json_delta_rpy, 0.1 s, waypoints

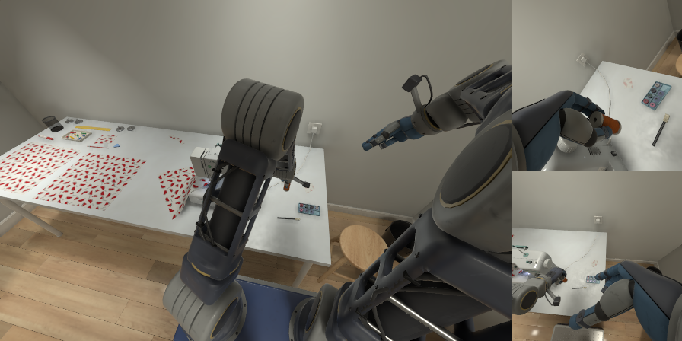R 588 -192 565, -17 69 -70, 82 -30 -48, 49, tips 13 -4 105, 13 79 107, 5 36 62, -9 34 56. L 671 -12 273, 0 0 -100, -99 15 0, 17, tips 12 -24 104, 17 -54 106, 3 -53 105, -10 -47 102. Camera 141 16 882, 68 14 -72, 20 -98 0

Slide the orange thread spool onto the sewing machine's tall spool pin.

{"right": {"position": {"x": 31.3, "y": 49.4, "z": -80.3}, "rotation": {"roll": 10.4, "pitch": 6.4, "yaw": -7.3}, "grip": 0.62, "thumb": {"thumb_x": -0.1, "thumb_y": -0.2, "thumb_z": -0.1}, "index": {"index_x": 0.1, "index_y": 4.0, "index_z": -1.1}, "middle": {"middle_x": 0.0, "middle_y": 0.0, "middle_z": 0.1}, "ring": {"ring_x": 0.0, "ring_y": 0.0, "ring_z": 0.1}}, "left": {"position": {"x": 43.4, "y": 55.6, "z": 65.4}, "rotation": {"roll": 0.1, "pitch": -0.1, "yaw": -1.0}, "grip": 0.04, "thumb": {"thumb_x": 2.6, "thumb_y": -20.7, "thumb_z": -7.1}, "index": {"index_x": -0.4, "index_y": 13.6, "index_z": -4.5}, "middle": {"middle_x": 0.6, "middle_y": 5.4, "middle_z": -1.8}, "ring": {"ring_x": 0.0, "ring_y": 0.1, "ring_z": 0.0}}}
